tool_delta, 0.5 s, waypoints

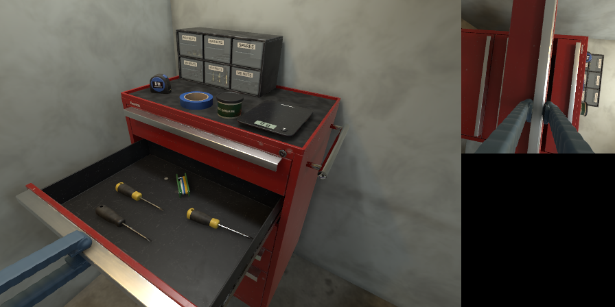R -314 472 319, 53 14 83, 8 -99 12, 23. Camera 571, 2 54 84, 100 -4 0

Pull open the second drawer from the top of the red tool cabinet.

R500501500502501500527
